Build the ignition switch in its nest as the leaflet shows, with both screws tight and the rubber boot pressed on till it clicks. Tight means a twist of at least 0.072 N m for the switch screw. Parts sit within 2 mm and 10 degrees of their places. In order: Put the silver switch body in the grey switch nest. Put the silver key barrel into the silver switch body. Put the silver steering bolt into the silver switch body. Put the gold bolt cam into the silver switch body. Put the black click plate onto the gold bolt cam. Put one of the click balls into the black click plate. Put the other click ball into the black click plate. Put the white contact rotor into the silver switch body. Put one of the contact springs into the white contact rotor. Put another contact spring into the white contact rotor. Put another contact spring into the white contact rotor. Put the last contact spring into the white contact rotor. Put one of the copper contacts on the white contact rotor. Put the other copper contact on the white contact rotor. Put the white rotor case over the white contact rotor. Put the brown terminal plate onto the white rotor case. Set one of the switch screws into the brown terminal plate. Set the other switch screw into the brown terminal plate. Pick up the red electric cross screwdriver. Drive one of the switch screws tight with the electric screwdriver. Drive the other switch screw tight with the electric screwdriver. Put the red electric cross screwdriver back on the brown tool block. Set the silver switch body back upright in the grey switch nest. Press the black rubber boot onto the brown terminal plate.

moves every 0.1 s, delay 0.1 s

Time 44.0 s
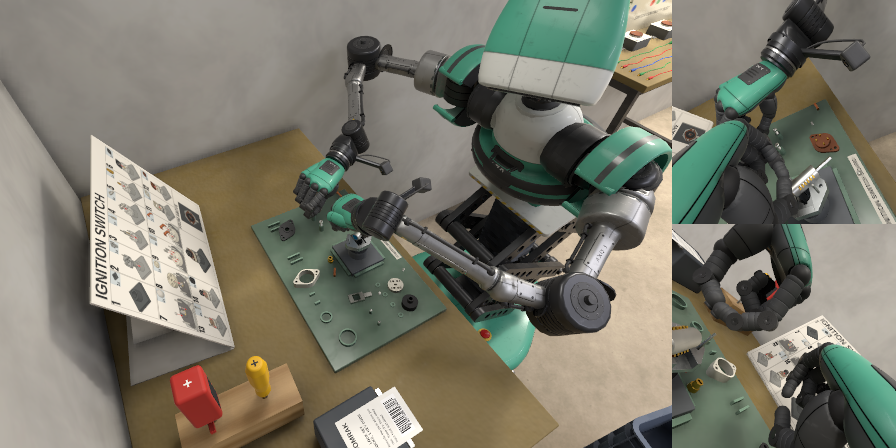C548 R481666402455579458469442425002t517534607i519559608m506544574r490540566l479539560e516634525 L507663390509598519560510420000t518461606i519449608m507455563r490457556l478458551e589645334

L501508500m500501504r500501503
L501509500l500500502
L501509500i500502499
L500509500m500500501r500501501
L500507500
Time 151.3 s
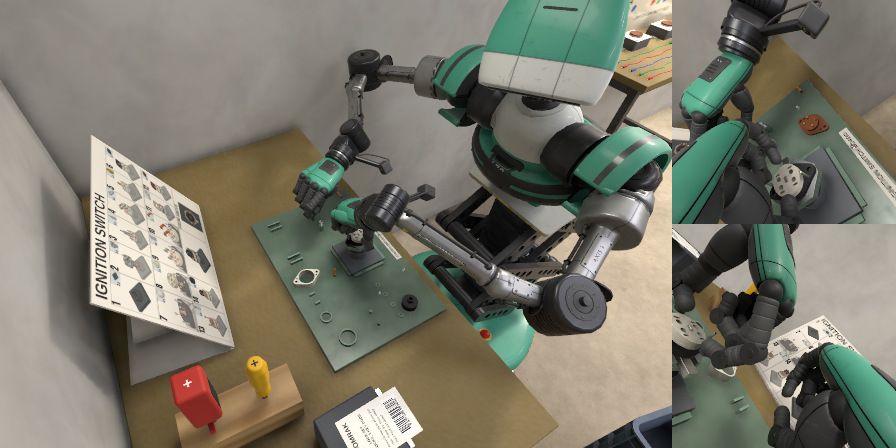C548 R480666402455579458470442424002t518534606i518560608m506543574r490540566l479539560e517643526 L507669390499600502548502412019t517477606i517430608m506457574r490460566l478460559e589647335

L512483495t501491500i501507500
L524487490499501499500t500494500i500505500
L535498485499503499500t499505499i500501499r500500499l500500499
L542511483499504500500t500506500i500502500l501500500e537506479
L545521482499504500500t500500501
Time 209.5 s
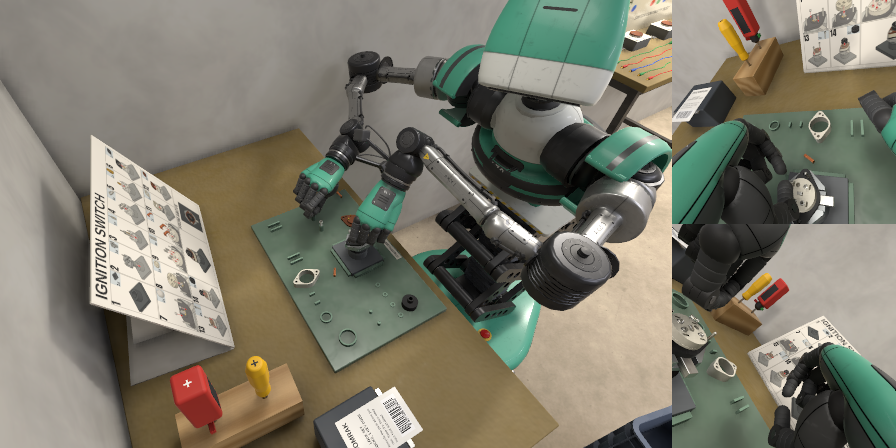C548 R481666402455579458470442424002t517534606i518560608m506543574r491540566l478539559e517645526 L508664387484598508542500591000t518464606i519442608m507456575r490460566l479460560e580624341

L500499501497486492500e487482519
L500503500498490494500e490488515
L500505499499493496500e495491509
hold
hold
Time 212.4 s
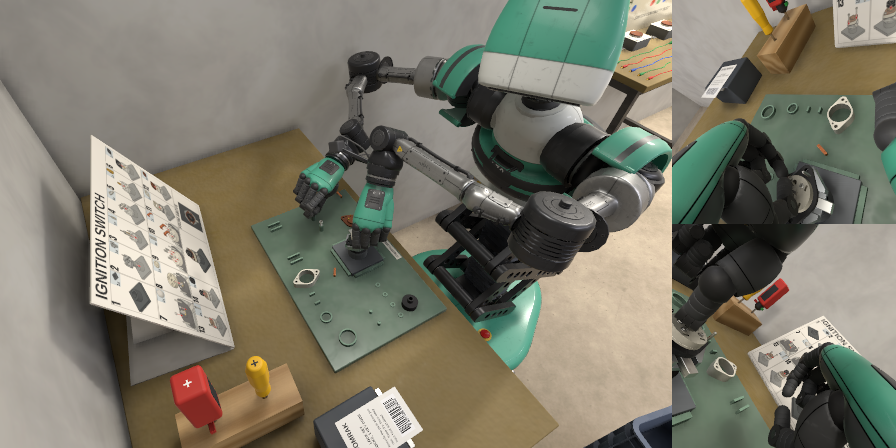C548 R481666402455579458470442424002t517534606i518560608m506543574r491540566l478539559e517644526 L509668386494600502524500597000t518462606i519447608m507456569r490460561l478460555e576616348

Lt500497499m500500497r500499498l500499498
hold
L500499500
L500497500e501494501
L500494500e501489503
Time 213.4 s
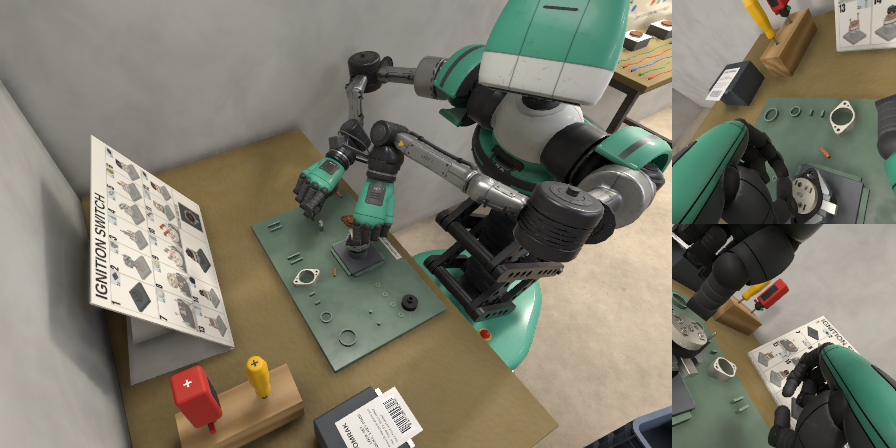C548 R481666402455579458470442424002t517534606i518560608m506543574r491540566l478539559e517644526 L509665386494600502524500597000t518461606i519447608m507456566r490459559l478459553e577611349

hold
L500496497e501495501
L499494494e505489499
L499494494500504500500e507486498
L500499496500509500500e508493494
L499502494500515500500e511498488
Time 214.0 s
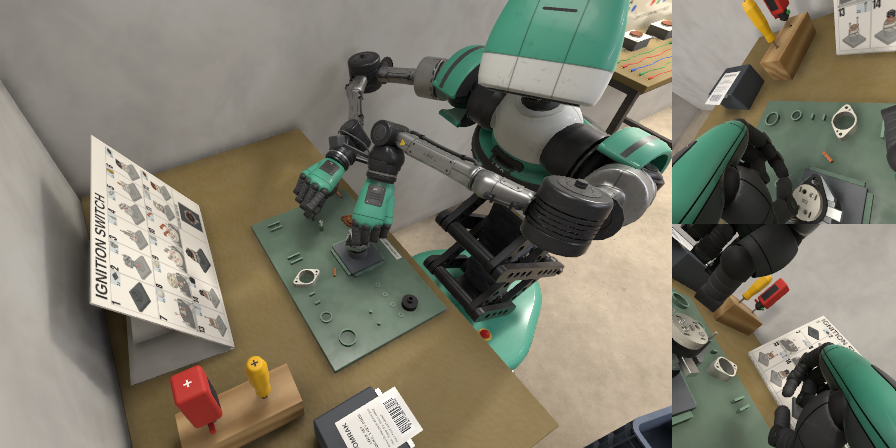C548 R480666402455579458470442424002t517534606i518560608m506543574r491540566l478539559e517645526 L508664384494600502530500595000t518461606i519447608m507456566r490459559l478459553e579607348

L499505491500518500500
L499508489500519500500
L498509488500520500500
L497510487500520500500e517512479
L498509487500520500500
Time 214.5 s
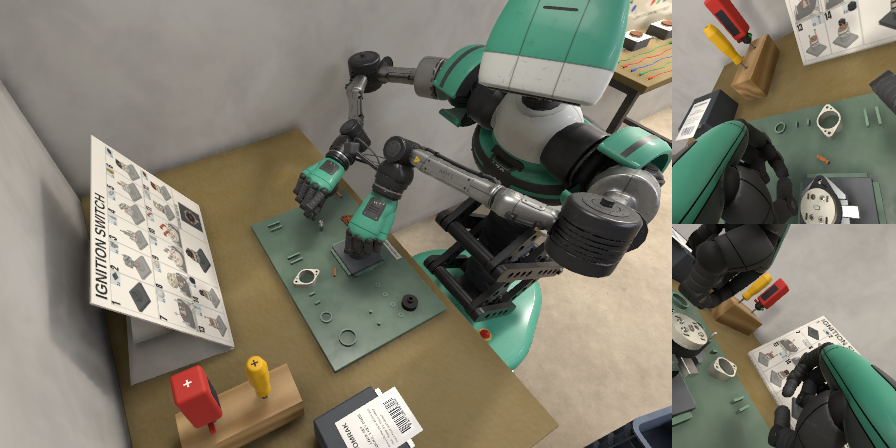C548 R480666402455579458470442424002t517534606i518560608m506543574r491540566l478539559e517644526 L507668379495600504559500580000t518461606i519447608m507456566r490459559l478459553e586610339

L498509487500519501500
L498509487501519501500
L498510488501519500500
L498509488500520500500
L498509488500520500500
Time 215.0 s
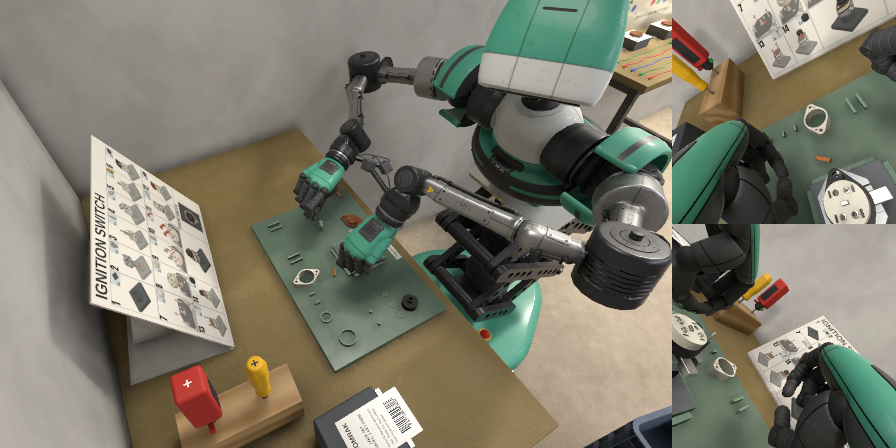C548 R481666402455579458470442424002t517534606i518560608m506543574r491540566l478539559e517645526 L506672373497600505581500559000t518461606i519447608m507456566r490459559l478459553e594615332

L497509487500520501500e517506489
L497508487500519501500e516507490
L498508487500519501500e515508491
L498509487501520500500
L497509487501520500500
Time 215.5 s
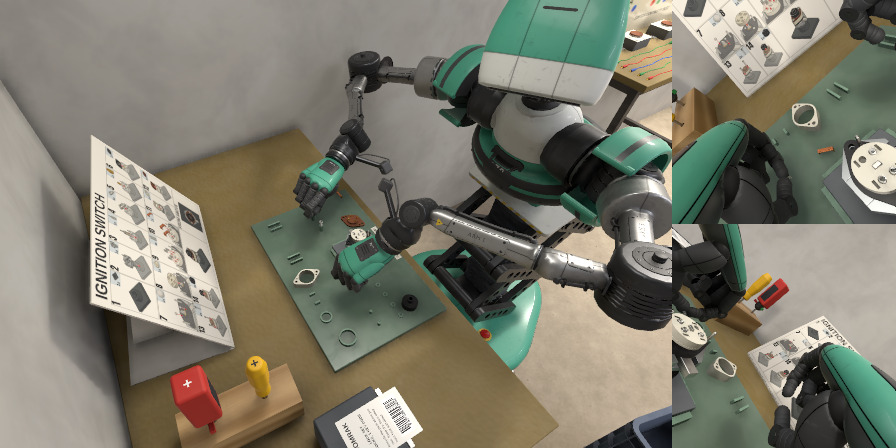C548 R481666402455579458470442424002t517534606i518560608m506543574r491540566l478539559e517644526 L505677366498600505596500528000t518461606i519447608m507456566r490459559l478459553e601619326

L497509487500519500500
L497509487500519500500
L498508487500518500500
L498507489500517501500
L498505492500514501500
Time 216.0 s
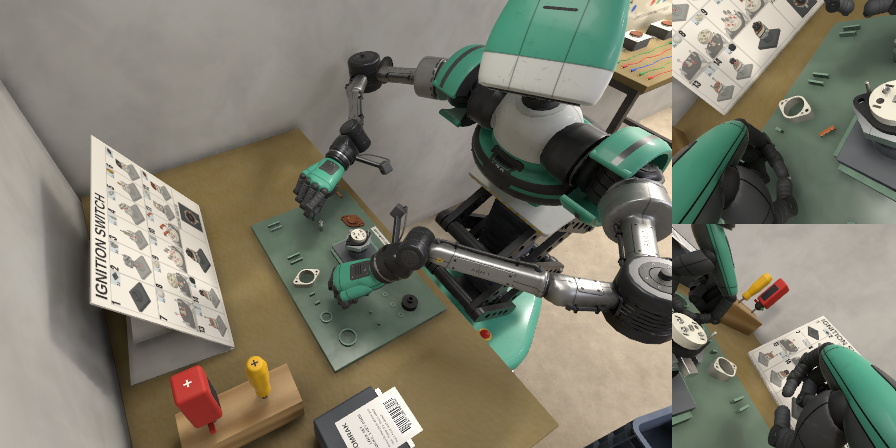C548 R481666402455579458470442424002t517534606i518560608m506543574r491540566l478539559e517644526 L503682359501600506600500492000t518461606i519447608m507456566r490459559l478459553e606625323

L499504495500511500500
L500506497500506500500e499501500
L500508498
L500507498
hold
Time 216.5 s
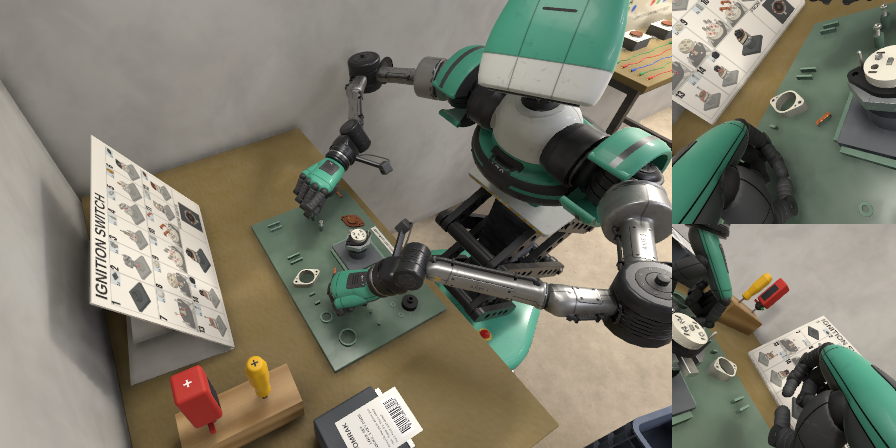C548 R481666402455579458470442424002t517534606i518560608m506543574r491540566l478539559e517645526 L503685358501600506598500481000t518461606i519447608m507456566r490459559l478459553e606627323

Li501504498r500499500
hold
hold
L500501501
L500502501
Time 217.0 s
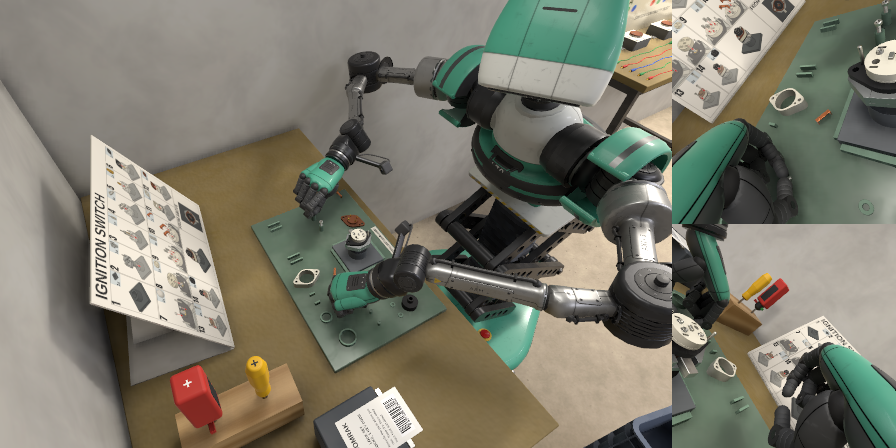C548 R480666402455579458470442424002t517534606i518560608m506543574r491540566l478539559e517645526 L503685358501600506598500482000t518462606i519447608m507456566r490458559l478459553e606627323

L500503501
L500503500
hold
hold
hold
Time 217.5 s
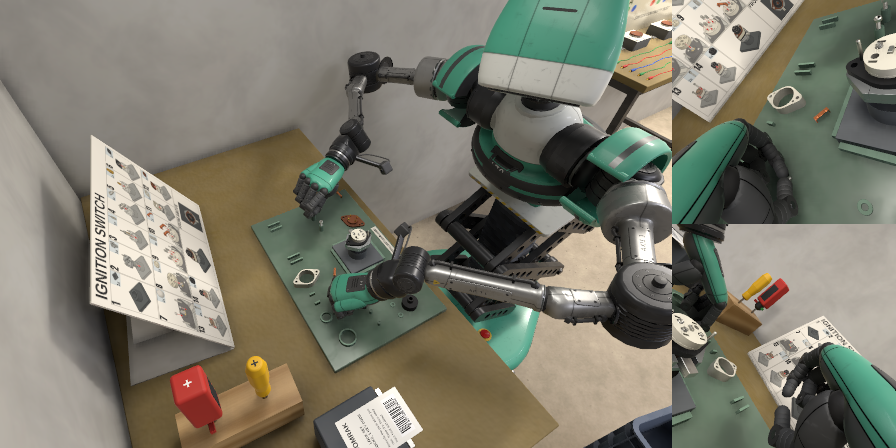C548 R481666402455579458470442424002t517534606i518560608m506543574r491540566l478539559e517645526 L502687358501600506598500482000t518462606i519447608m507456566r490458559l478459553e605628323

Lt500498499i500503498
Lt500499500i500501500
Lt500501500i500499500
Lt500502500i500498500
Lt500503500i500497500
Li500495500m500500503r500500502l500500502
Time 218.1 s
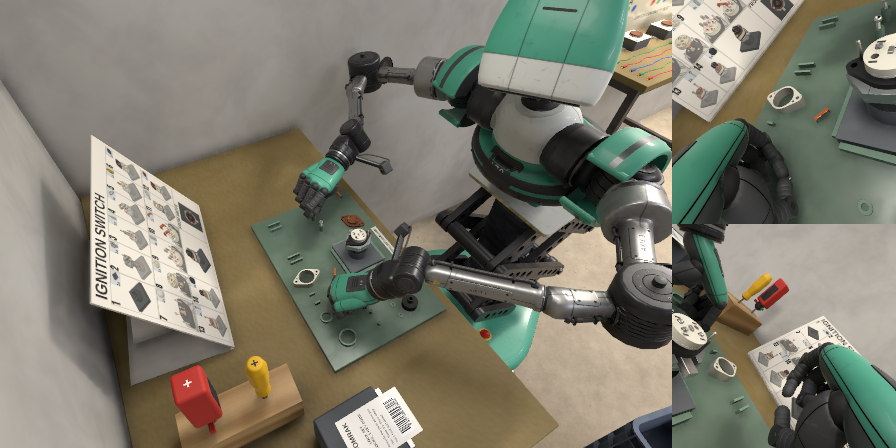C548 R481666402455579458470442424002t517534606i518560608m506543574r491540566l478539559e517645526 L503687358501600506598500482000t518462607i519446608m507456566r490458559l478459553e605628323

Lt500501500m500501505l500500503
Li499498500m499500506
Lm499500504r500500502
Lm500500503l500500502
Lm500500502r500500502
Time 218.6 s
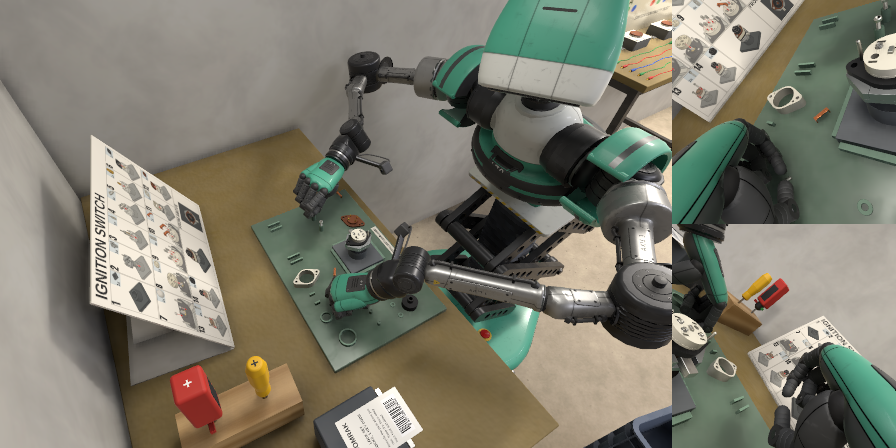C548 R481666402455579458470442424002t517534606i518560608m506543574r491540566l478539559e517645526 L503687358501600506598500482001t518465607i518442608m506456573r490458562l478459556e605628323

Lr500500502
Ll500501501
Lr500500502
L501497500t500502500i500498500r500501502l501502501
L501492500l501501501
L500488500
L500486500
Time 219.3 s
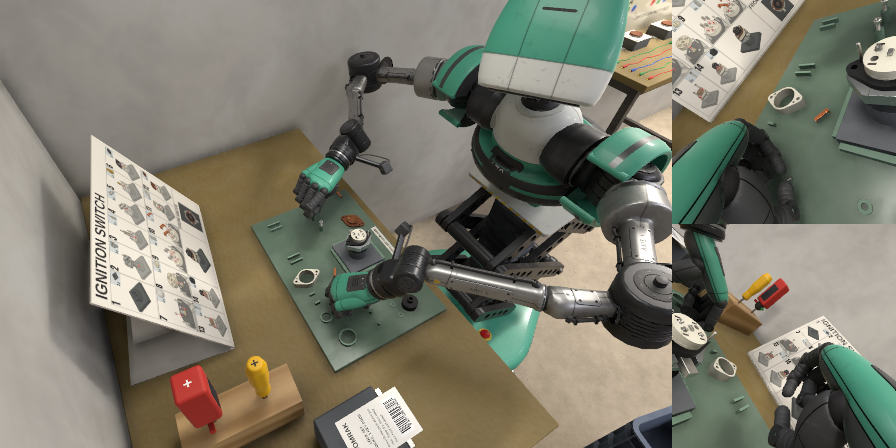C548 R480666402455579458470442424002t517534606i518560608m506543574r491540566l478539559e517645526 L503685358501600506598500482003t518466607i518440608m506456574r490459566l479461559e606627323

L500489500
hold
hold
hold
L500496500499500500500t500499500i500501500
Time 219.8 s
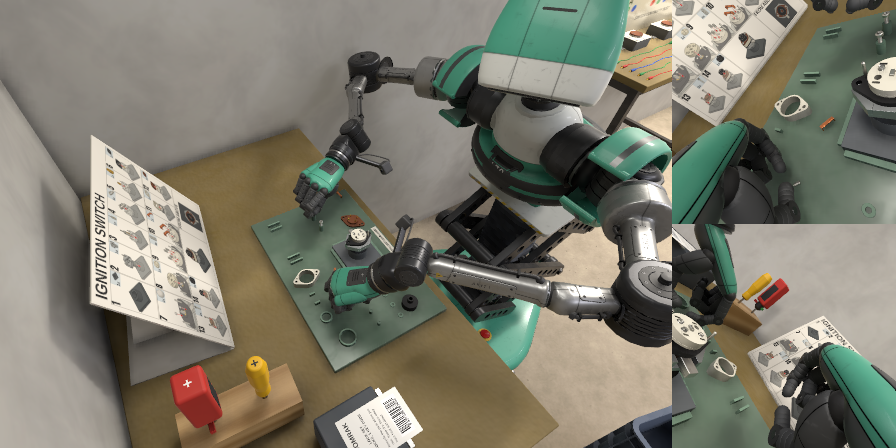C548 R480666402455579458470442424002t517534606i518560608m506543574r491540566l478539559e517645526 L503682358501600506598500482003t518466607i518440608m506456574r490459566l479461559e606626323

L500492500498500500500
L500492501493500501500
L501496502489500502500
L501500503485500503500
L501501503483499503500
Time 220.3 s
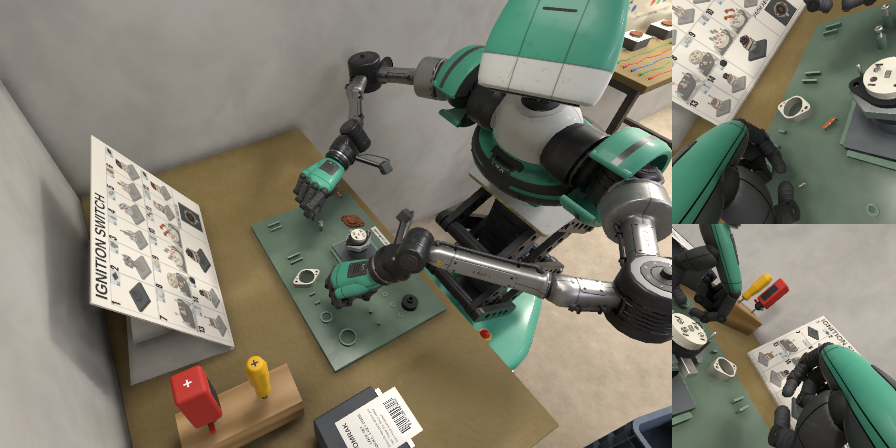C548 R481666402455579458470442424002t517534606i518560608m506543574r491540566l478539559e517645526 L503679357499600492598500482002t518465607i518440608m506456574r490459566l479461559e605623324

L501500503481499503500e492485506
L501501503481500503500
L501501504481500503500
L501503503481499503500
L500502502481499503500
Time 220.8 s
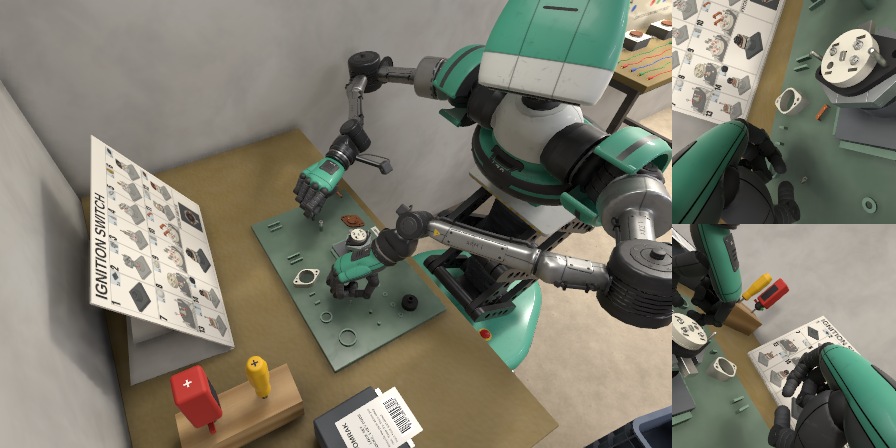C548 R481666402455579458470442424002t517534606i518560608m506543574r491540566l478539559e517645526 L503680358494592460599500483002t518465607i518440608m506456574r490459566l479461559e600618327

L500502502481500503500
L500501503482500503500
L501502503482500503500
L501502502483499503500
L500503502485499502500e485496511
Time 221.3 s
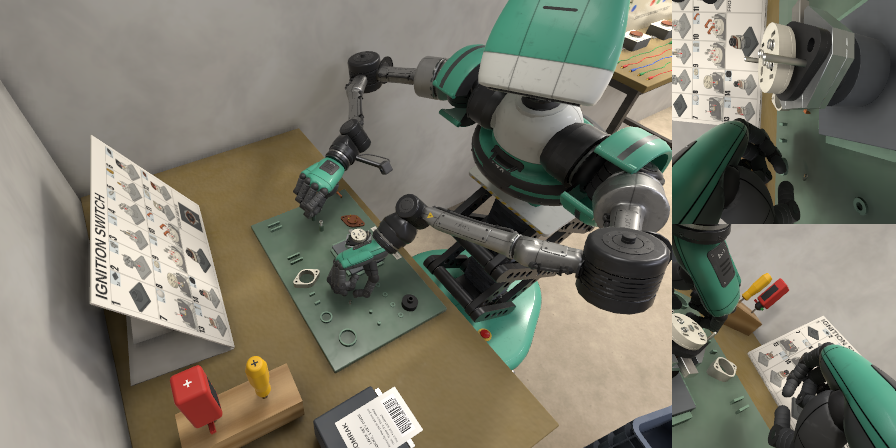C548 R481666402455579458470442424002t517534606i518560608m506543574r491540566l478539559e517645526 L502680358489574434599500484002t518465607i518440608m506456574r490459566l479461559e593616332

L500504501489500501500
L500505501493500501500
L501505500
hold
hold
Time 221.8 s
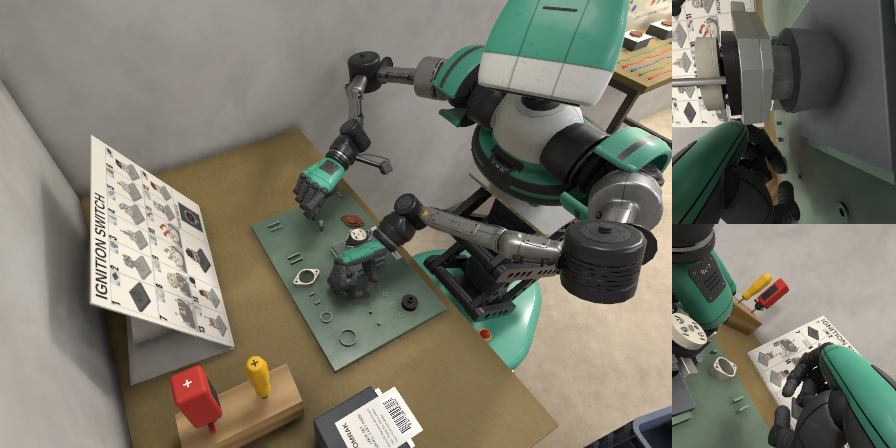C548 R481666402455579458470442424002t517534606i518560608m506543574r491540566l478539559e517645526 L502682358489566426599500485002t518465607i518440608m506456574r490459566l479461559e589616334

hold
L500503500499500500500
L501506500
L501508500
L500506500
hold
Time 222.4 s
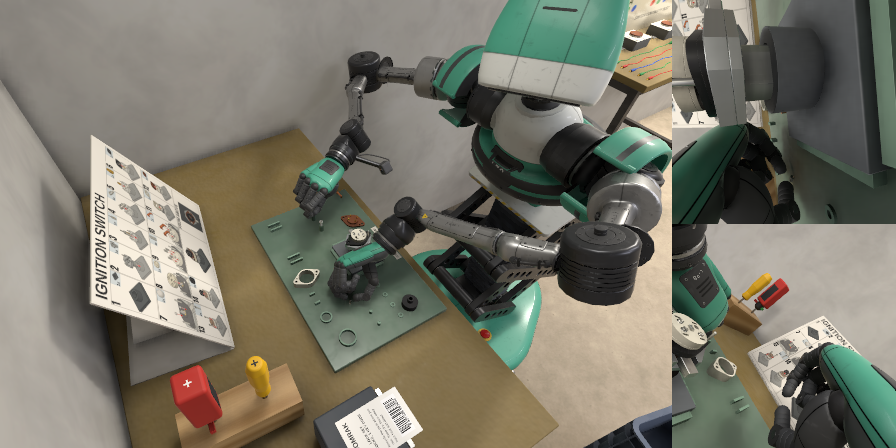C548 R480666402455579458470442424002t517534606i518560608m506543574r491540566l478539559e517645526 L502684358489566426599500485002t518465607i518440608m506456574r490459566l479461559e588618335

L500501500
L501500500
hold
hold
hold
L500500500
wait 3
Lt500496500i501506500
hold
Li501506499
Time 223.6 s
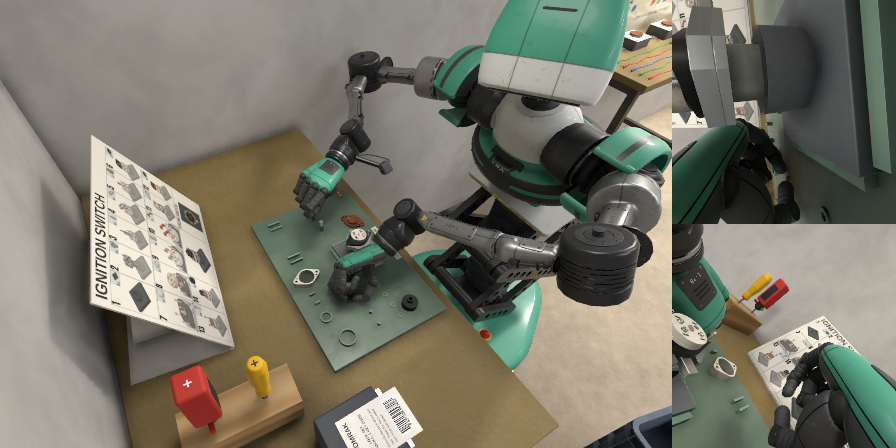C548 R481666402455579458470442424002t517534606i518560608m506543574r491540566l478539559e517645526 L502685358488566426599500485000t518463607i519443609m506456574r490459566l479461559e588618335

Lt500498500i500505499
hold
Lt500497500
Lt500499498i500502498
Lt500498498i501503498m500500497r500500497l500500498
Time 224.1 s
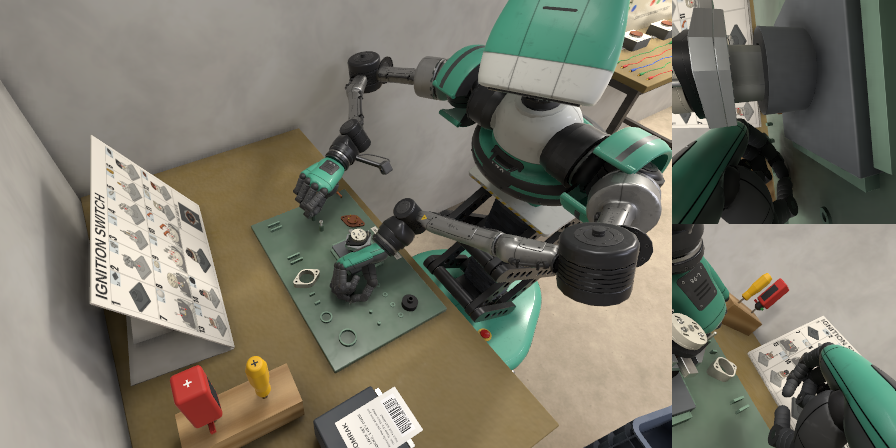C548 R481666402455579458470442424002t517534606i518560608m506543574r491540566l478539559e517645526 L502685358489566426599500485000t518461607i519447609m506456574r490459566l479461559e588618335

Ll501500497
Lm500500497r500500497
Lm500500497r500500497l500499498
Lm500500497
Lr499499498l500499499
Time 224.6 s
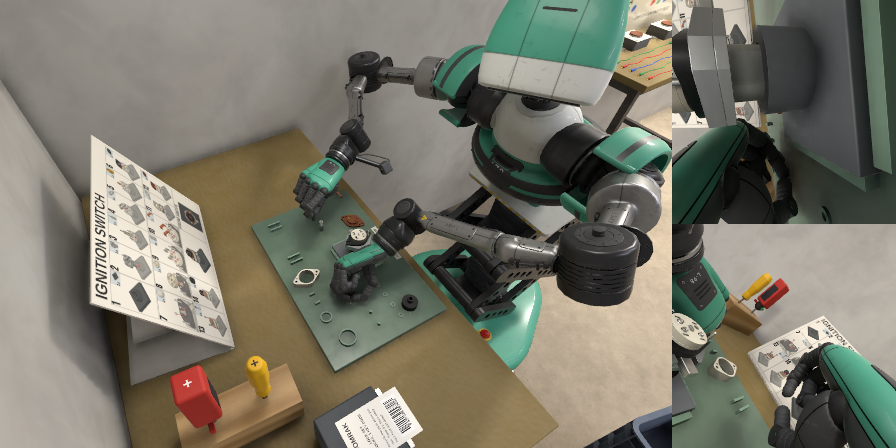C548 R481666402455579458470442424002t517534606i518560608m506543574r491540566l478539559e517645526 L502685358489566426599500485000t517462606i519448608m506456569r490459562l479460556e588618335

hold
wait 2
L500499500
L500497500
L500494500
L500491500
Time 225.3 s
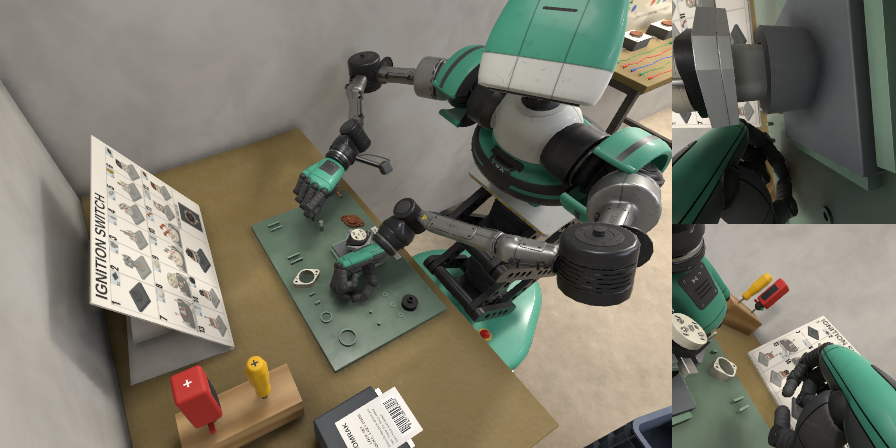C548 R480666402455579458470442424002t517534606i518560608m506543574r491540566l478539559e517645526 L502684358489566426599500485000t517462606i519448608m506456568r490459560l479460555e588618335

L501492500
L500495500
hold
hold
hold
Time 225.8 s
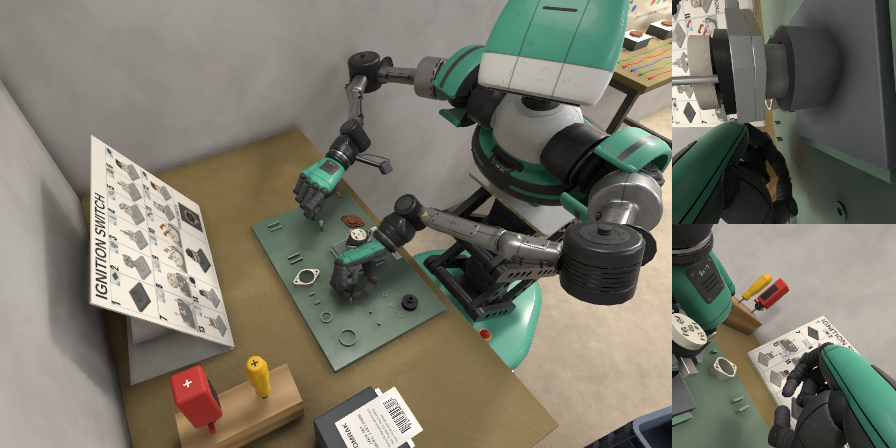C548 R480666402455579458470442424002t517534606i518560608m506543574r491540566l478539559e517645526 L502682358489566426599500485000t517462606i519448608m506456568r490459560l479460555e589617334

L501491502e501494501
L501483504501500500500e502489502
L501479509504499499500
L501482512508498499500
L501488510514497498500
L500493505518496498500
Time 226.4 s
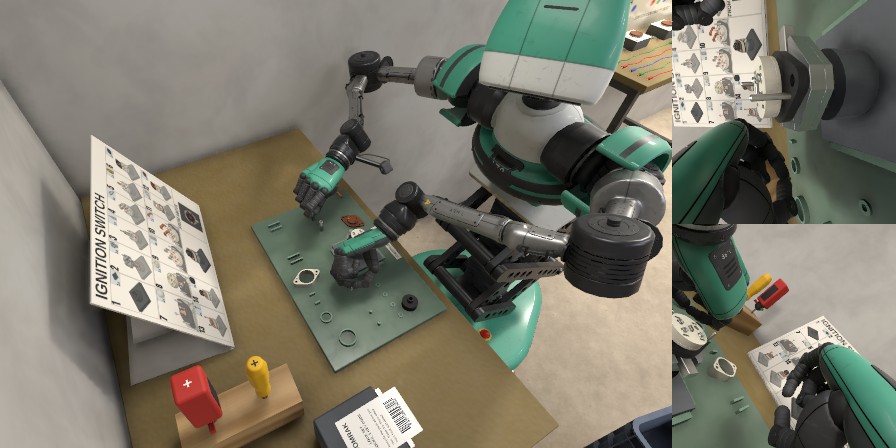C548 R481666402455579458470442424002t517534606i518560608m506543574r491540566l478539559e517644526 L503674362490571431599500486000t517462606i519448608m506456568r490459560l479460555e591613334

L500495503520495498500
L501494506520495498500
L501493509520496498500
L501494511520496499500
L501494511520496499500e508504494
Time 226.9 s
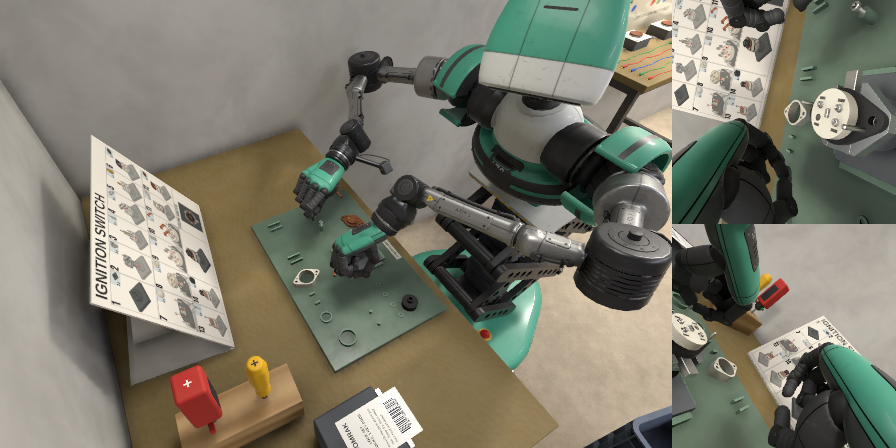C548 R481666402455579458470442424002t517534606i518560608m506543574r491540566l478539559e517644526 L503672366498591459600500494000t517462606i520448608m506456568r490459560l479460555e595616330

L501494511520496500500e509502494
L501493510521495500500e510505493
L501494510521495500500
L502495510520495500500
L502495511520496501500i500502499
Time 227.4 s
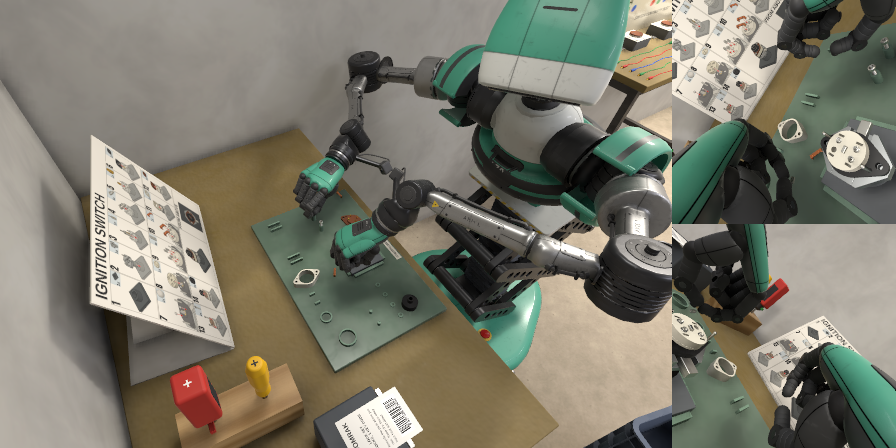C548 R481666402455579458470442424002t517534606i518560608m506543574r491540566l478539559e517644526 L504670373500600493600500502000t517461606i520449607m506456568r490459560l479460555e600619327

L502495511520496501500
L502495510520496501500
L503496511520496501500
L503496511521496502500t500498499i500502499l500500499
L502496511521495502500i500503499m500500499r500500499e512511494
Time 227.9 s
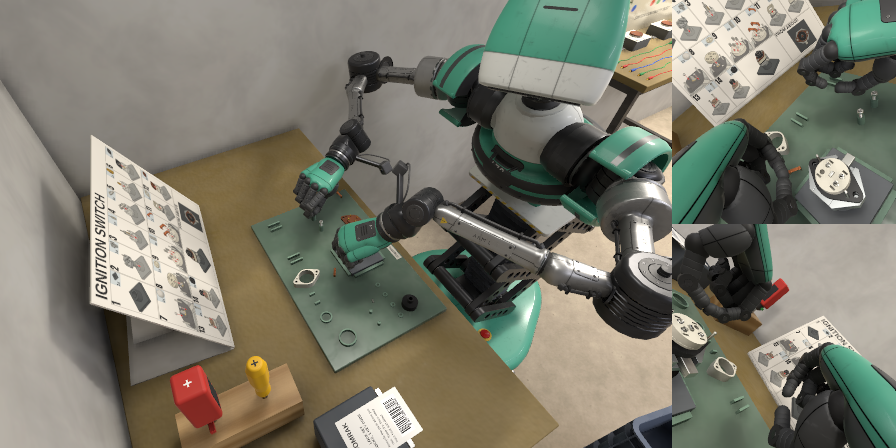C548 R480666402455579458470442424002t517534606i518560608m506543574r491540566l478539559e517644526 L505668380498596527600500509000t517461606i519449607m506456568r490459560l479460555e605625324

L502496510520495502500i500502499e513509494
L502496511519496503500
L503497510519496503500m500500501r500500501
L502498507516497503500
L502500505512498502500
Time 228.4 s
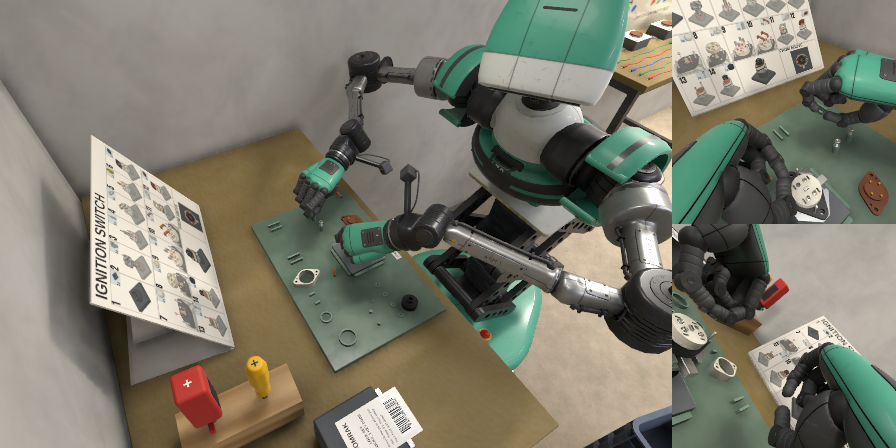C548 R480666402455579458470442424002t517534606i518560608m506543574r491540566l478539559e517644526 L506666385491583555599500516000t517461606i519449607m506457567r490459560l478460554e610630322

L501503504508499501500
L501506504504499501500
hold
hold
hold
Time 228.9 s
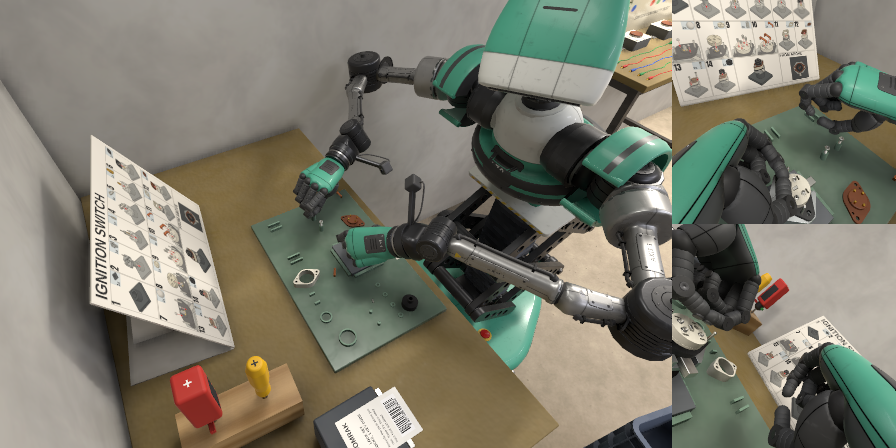C548 R480666402455579458470442424002t517534606i518560608m506543574r491540566l478539559e517644526 L506667388487575565598501518000t517461606i519449607m506457568r490459561l478460554e612633321

L501499499
L501498496498500499500t500499500i500500499m500500502r500500501l501500501
L503500489493501498500t500501500i499496500m500500504r500501503l500500502
L505504482488502498500t500503500i499494500m500500505r500501505l500500503
L507509476485503498500m500500504l500500502
L508510472483503497500l500500502
